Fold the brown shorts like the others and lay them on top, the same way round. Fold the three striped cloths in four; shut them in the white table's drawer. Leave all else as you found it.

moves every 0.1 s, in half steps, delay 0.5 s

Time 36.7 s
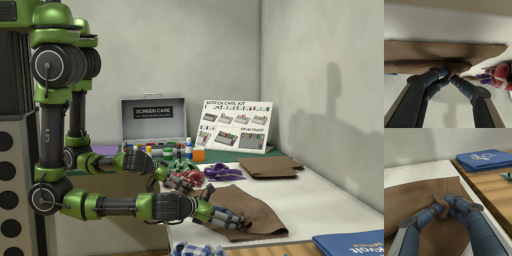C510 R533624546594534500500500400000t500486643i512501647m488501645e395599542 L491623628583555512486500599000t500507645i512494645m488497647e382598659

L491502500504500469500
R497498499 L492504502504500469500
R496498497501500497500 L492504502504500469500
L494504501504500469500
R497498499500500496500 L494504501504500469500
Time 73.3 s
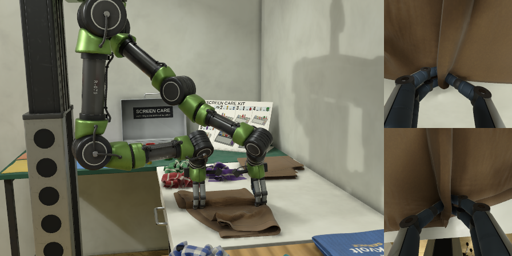C510 R503628594501600499514499401003t500486644i512508646m488506647e427566542 L556629601509600498486503599003t500503640i512480644m488484645e487531621

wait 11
L496504502
hold
L496502502
hold
hold
hold
R496504500
R496498500e500492500 L497494504e502488499
R496484500e500478500 L497482504e502476499
R496468502e500462500 L497464504e502460499
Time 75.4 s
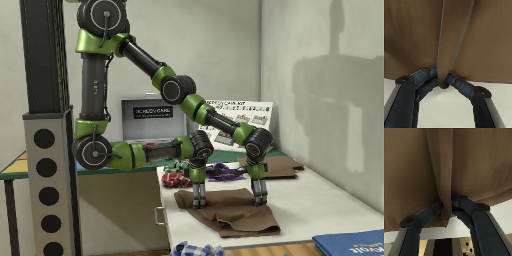C510 R503628594501600499514499401003t500487644i512508646m488506647e427566542 L556629601509600498486503599003t500503640i512480644m488484645e488531621

R496448502e500452500 L496446502e493460504
R496434502e500446500 L495430503e484468508
R496434500e500444500 L495432503e487460506
R496436502e501444502 L495434503e495452503
R498442501e503444501 L496440502e502442499
R498444501e503444501 L498442501e504438498
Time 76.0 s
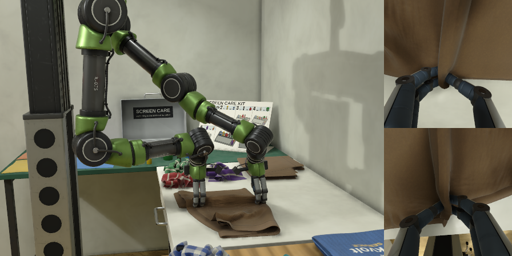C510 R503625594500600499514499401003t500487644i512507645m488506647e427564542 L557625601509600499486503599003t500503640i512481644m488484645e487528621

R498444501e503444501 L498442501e504440498
R498446501e501446502 L496444502e505438497
R496446502e503446501 L496444502e504440498
R496446502e503446501 L497444504e504442498
R496444502e503446501 L497442504e504442500
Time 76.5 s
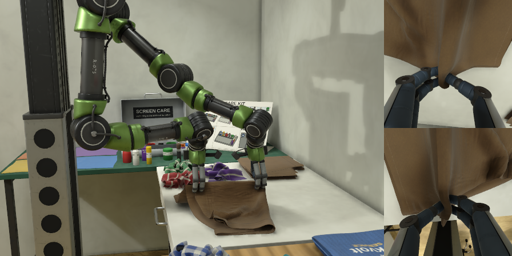C510 R503612594500600499514499401003t500487644i512507645m488506647e426552542 L556612601509600499486503599003t500503640i512481644m488484645e485520622

R498448501e503446501 L497446504e507434496
R498458501e503446501 L496456502e521416489
R498472501e503462501 L496472502e521434489
Le514460493
hold
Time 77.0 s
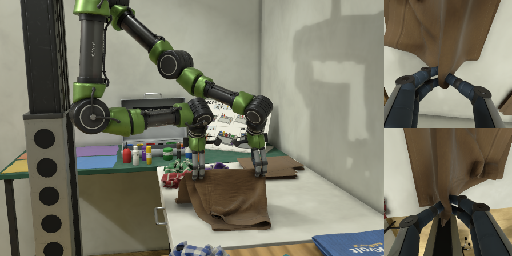C510 R503601594500600499514499401003t500487644i512507645m488506647e426541542 L556601601509600499486503599003t500503640i512481644m488484645e485508622

hold
R496498502
hold
hold
hold
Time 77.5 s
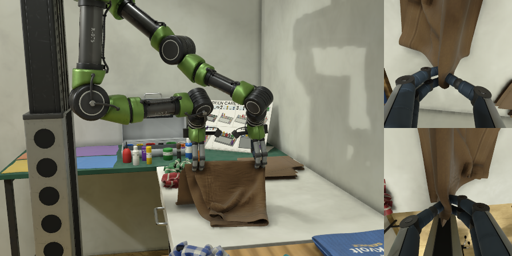C510 R503594594500600499514499401003t500487644i512507645m488506647e427531542 L556594601509600499486503599003t500503640i512481644m488484645e487496621

R498484501497498499500 L498482505497498499500
R500468500494496496500 L499466507496496500500
R504448498490492494500 L502446513491492500500
R504434496487488493500 L501430515488488499500
R508426494487486491500 L504422521486486498500
R513422494485486492500 L506420521483486497500
R515426495482484491500 L510426524483484497500
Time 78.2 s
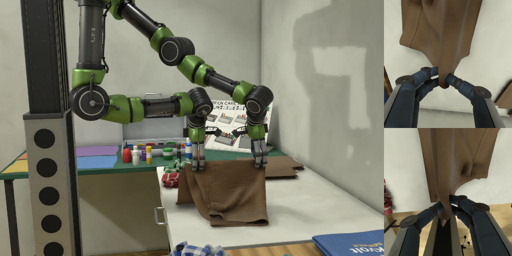C510 R503593594500600498515498401003t500487644i512507645m488506647e426531542 L557593601509600498486503599003t500503640i512481644m488484645e487497621

R520432495481482489500 L511432526480482496500
R521444494479480488500 L513444527479480495500
R524454495479480488500 L514452529479480493500
R525460496479478488500m500473484 L515460530479480490500
R530464498479478488500 L519464533479478490500
